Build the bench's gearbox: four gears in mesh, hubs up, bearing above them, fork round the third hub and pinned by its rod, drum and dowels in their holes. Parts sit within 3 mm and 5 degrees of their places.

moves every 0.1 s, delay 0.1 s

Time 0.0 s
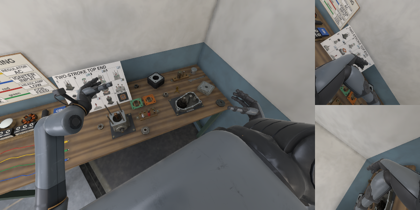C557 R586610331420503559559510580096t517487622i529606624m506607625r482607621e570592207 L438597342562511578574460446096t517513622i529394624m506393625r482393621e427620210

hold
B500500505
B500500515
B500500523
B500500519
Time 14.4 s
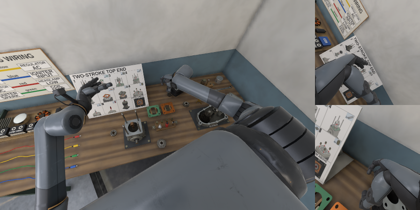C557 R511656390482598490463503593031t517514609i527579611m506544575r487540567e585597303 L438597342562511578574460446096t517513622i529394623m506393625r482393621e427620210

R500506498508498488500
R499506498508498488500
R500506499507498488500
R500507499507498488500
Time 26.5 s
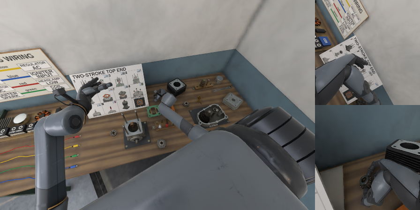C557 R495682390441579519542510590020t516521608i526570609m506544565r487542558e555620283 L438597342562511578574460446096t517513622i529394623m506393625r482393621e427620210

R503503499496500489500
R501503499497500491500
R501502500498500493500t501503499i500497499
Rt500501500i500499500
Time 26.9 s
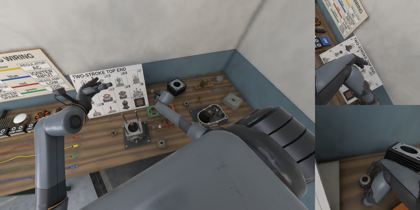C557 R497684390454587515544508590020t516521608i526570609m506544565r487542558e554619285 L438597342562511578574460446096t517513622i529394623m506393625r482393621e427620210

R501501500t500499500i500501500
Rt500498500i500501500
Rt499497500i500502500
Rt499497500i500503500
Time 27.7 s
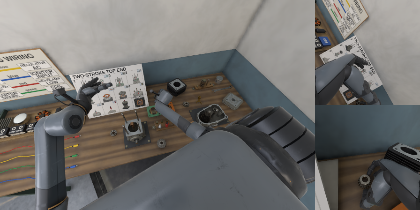C557 R497684390456589514544507589028t517516608i527575609m506544565r487542558e553619286 L438597342562511578574460446096t517513622i529394623m506393625r482393621e428620210

hold
Rt501501500m500500510r500498509
R500499500t501502500i500498500r500498508
R501496500499498499500t501504500i500496500m500500504r500500503
R502493500499495500500t500501500i500499500m500500503r500500502
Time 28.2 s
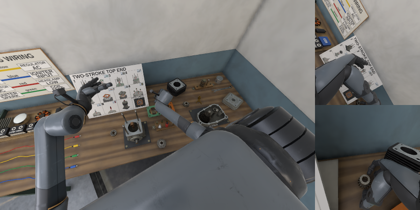C557 R497684389456589514544507589028t517516608i527577609m506544572r487540564e553619286 L438597342562511578574460446096t517513622i529394623m506393625r482393621e428620210

R503490500500494500500r500500502
R503490499500494500500m500500502
R502491499499495500500t500499500
R501494500499496500500
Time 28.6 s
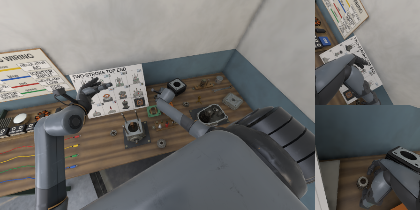C557 R498680389456589510537508593026t517517608i527575609m506544575r487540566e557618286 L438597342562511578574460446096t517513622i529394623m506393625r482393621e427620210

R500496500500497500500
R500498500
hold
hold
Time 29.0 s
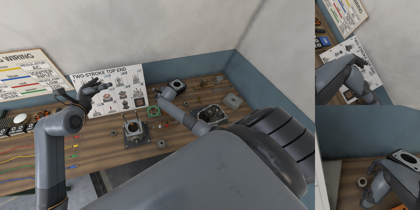C557 R499678389456589508533508594026t517517608i527576609m506544575r487540567e559618287 L438597342562511578574460446096t517513622i529394623m506393625r482393621e427620210

hold
R498501501500502500500t500502500i500499500
R496501502500504500500t500507499i499494499m500500498r500500498
R495502501500506500500t500503500i500498500m500500499r500500499
R495503501500507500500t500508498i499492498m500500498r500500498
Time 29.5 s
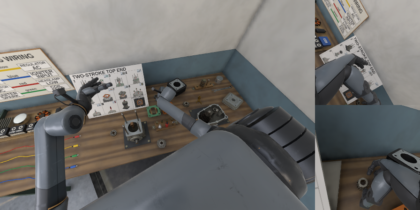C557 R498679390456589509536508593023t517519608i526574608m506544574r487540566e558618287 L438597342562511578574460446096t517513622i529394623m506393625r482393621e427620210

R496505501500506500500t500498500i500502501m500500501r500500501
R497506500500504500500t500499501i500499501
R497505501t500501501i500496501
R497505501500501500500i500495500
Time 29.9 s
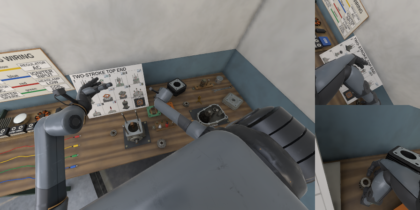C557 R496681390457589512543509590020t517521607i526571609m506544574r487540566e553619286 L438597342562511578574460446096t517513622i529394623m506393625r482393621e428620210

Rt500505500i500495500
Rt500499500i500495500
Rt500504499i499495498m500500499r500500499
Rt501511496i499490495m500500497r500500497
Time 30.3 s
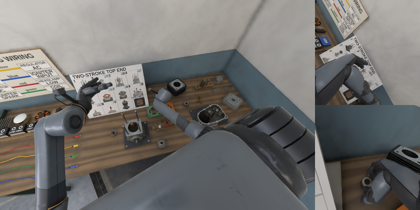C557 R495682390457589513544508589014t517524608i526566609m506544575r487540566e552619287 L438597342562511578574460446096t517513622i529394623m506393625r482393621e428620210

Rt502518494i499487492
Rt502516495m500500497r500500497
Rt503517494i499484492m500500497r500500497
R501496500m500500497r500500497
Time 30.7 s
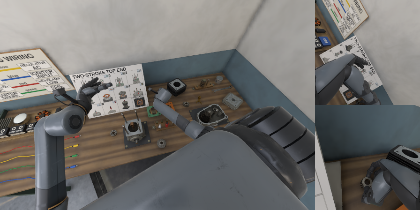C557 R495682390457589513544509589013t517525607i526565609m506544571r487540563e552619287 L438597342562511578574460446096t517513622i529394623m506393625r482393621e427620210

R501490500m500500497r500500497
R501482500501498500500t503512496i499487494m500500497r500500497e511498500
R503475499500495500500t502507497i499491496m500500497
R510471496500493500500t502508497m500500497r500501498
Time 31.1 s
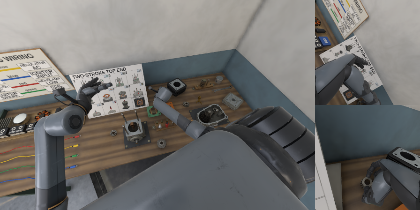C557 R496678390457589513543508590012t516526608i526565609m506544568r487540559e554619286 L438597342562511578574460446096t517513622i529394623m506393625r482393621e428620210

R516470493500492500500t502510497i499490495m500500497
R521472490500491500500t503512496i499488494m500501498r500501499
R525474489500490500500t503513495i499487493r500501499
R529478487499489500500t504515494i499485492r500501499
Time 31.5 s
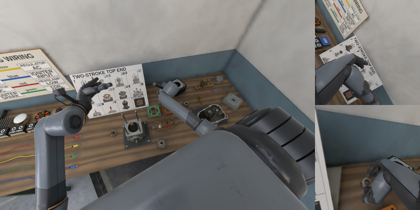C557 R502665387456589508533508594012t516526608i526565609m506544564r487541558e565617284 L438597342562511577574460446096t517513622i529394623m506393625r482393621e427620210

R530480486499488500500t504517493i499484491r500501499
R532482486500487500500e544479493
R533484486500487500500
R534485485499486501500
